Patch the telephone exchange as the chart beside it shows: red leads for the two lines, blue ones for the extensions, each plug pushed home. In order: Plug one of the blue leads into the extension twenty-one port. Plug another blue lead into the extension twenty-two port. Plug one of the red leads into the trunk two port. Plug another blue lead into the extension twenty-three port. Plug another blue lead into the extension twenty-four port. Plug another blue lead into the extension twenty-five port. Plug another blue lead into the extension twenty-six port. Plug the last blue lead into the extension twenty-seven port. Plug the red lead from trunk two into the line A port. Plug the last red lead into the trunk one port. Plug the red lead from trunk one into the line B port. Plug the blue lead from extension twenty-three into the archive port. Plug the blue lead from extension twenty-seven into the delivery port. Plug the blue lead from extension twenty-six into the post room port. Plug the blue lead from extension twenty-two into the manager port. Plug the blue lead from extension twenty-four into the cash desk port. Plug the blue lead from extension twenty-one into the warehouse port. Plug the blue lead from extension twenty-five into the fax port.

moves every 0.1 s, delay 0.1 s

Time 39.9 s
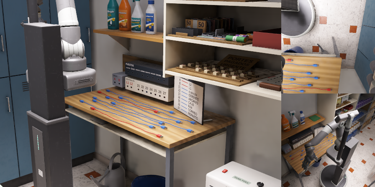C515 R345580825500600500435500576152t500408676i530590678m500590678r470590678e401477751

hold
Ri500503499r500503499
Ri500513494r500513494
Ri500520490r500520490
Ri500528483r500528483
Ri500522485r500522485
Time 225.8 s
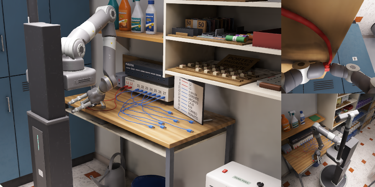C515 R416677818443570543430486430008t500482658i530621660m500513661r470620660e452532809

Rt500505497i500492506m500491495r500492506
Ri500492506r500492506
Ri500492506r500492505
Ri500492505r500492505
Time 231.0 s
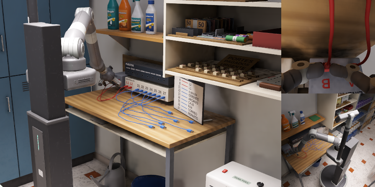C515 R457665914542570558425491565008t500481658i530595676m500512660r470594676e419535819

Rt500511494m500483490
R503499502m500482489
R504499504
R505499506
R507499507500500499500
R509500508
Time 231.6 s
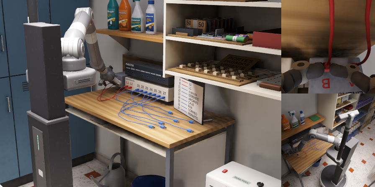C515 R457665914542570558425490566008t500482657i530595676m500512660r470595676e419535819

R510500508e506504501
R510500507
hold
hold
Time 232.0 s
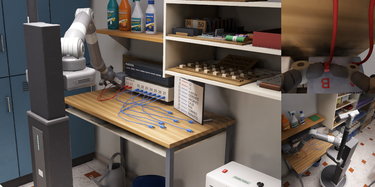C515 R458665916542570558425491566008t500481657i530595676m500513660r470595676e419536819

R506500504t500506497m500490495
R504500502t500500501m500499500
R503500501t500498500m500501500
R502500501t500497500m500503500
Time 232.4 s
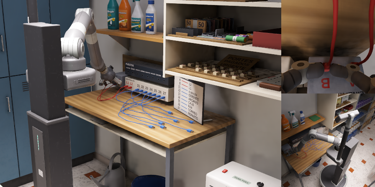C515 R458665916543569558425491566008t500481657i530595676m500513660r470595676e419536819

R502500500t500495500m500504501
R499499498t500494500i500508496m500508501r500509496
R491493493t500497500i500517491m500508500r500519490
R485485486i500519489m500506500r500520488
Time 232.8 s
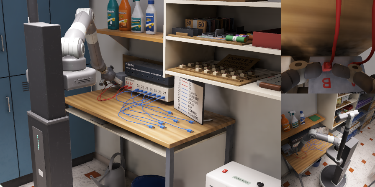C515 R459664915543569558425491566017t500477657i530596676m500517660r470596675e420535819

R484478475500502501500i500516489m500502500r500516489
R489477465501504502500i500512491r500513490
R504483458503507503500i500510492m500499500r500509493
R519490454505510504500i500507494r500506495e519477484
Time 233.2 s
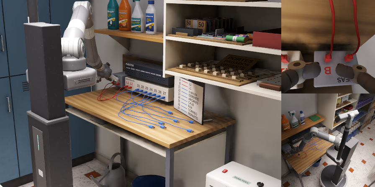C515 R452656905543569558427489567023t500476657i530617663m500522660r470618662e417524814

R527494454506512504500i500504496e525483486
R529496455507512504500
R529497455509512504500r500501499
R530498455510512503500
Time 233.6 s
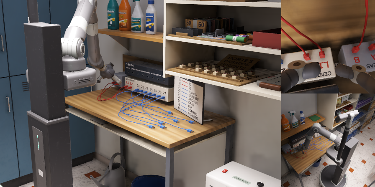C515 R463652885548567557440478577023t500476657i530624657m500522660r470624657e427515807

R531498454510512503500
R530497455511512503500e527499490
R530497455512512503500e528501491
R530498455513514503500e526505494
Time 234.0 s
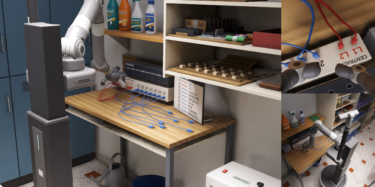C515 R477651863556560558458460581023t500476657i530624657m500522660r470625657e441513802

R529499456515517504500
R529500456517521506500
R529501456519525507500
R529501457521527508500
